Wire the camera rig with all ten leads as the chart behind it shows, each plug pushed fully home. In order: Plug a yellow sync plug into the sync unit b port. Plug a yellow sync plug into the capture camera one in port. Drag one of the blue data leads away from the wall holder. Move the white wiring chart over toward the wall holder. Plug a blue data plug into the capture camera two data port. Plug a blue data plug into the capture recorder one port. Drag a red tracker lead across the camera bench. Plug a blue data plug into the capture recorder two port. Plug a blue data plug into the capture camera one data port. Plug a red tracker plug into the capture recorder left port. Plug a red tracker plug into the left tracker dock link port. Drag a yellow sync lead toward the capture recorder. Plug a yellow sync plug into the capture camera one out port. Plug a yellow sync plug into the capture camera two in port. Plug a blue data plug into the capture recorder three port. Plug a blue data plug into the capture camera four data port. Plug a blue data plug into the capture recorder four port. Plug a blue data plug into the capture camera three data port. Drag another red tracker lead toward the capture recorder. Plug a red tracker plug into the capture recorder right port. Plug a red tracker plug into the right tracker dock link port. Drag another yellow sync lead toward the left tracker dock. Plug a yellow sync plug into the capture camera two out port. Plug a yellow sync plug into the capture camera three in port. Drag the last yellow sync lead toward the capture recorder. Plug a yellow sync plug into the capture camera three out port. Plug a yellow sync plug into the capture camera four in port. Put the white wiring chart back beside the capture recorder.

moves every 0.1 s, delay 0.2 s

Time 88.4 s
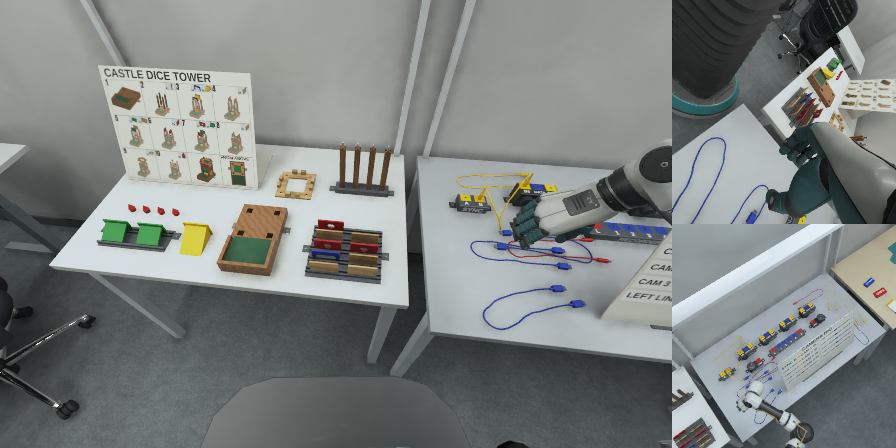C551 R603612337525594522403523508048t515516624i521579625m504578625r488578621l473581609e620578251 E499551

R514449533512519490500t500502500i500497500m500498500
R512453530510517491500t501510499i500494500m500496500
R509462523508514493500t500498500i500500501m500500501
R506472516506510495500i500501500m500501500
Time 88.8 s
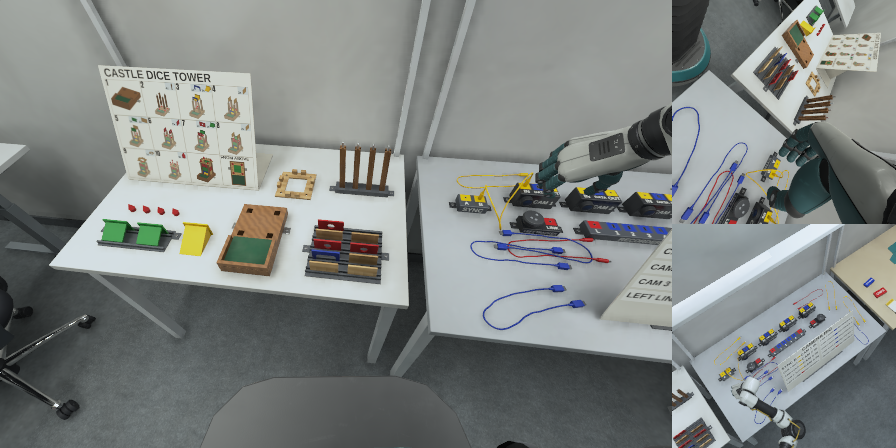C551 R610592349542586528412531536041t515520624i521575625m504576625r488577621l473579609e613585264 E499551

R503485508m500501500
R501493503502502498500
hold
hold
